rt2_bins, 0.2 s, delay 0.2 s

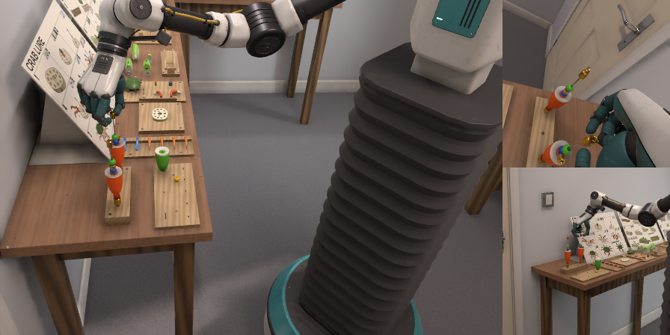R 567 -457 180, 0 0 -100, 87 49 0, 9, tips 17 30 106, 18 65 108, 6 43 74, -10 40 66, -21 39 59. Base. Camera 949 247 691, -61 -49 -62, -68 72 10

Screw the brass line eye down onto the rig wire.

0 129 129 128 128 128 148 231 128 128 128 128 128 128 128 128 128 128 128 128 128 128 128 128 128 128
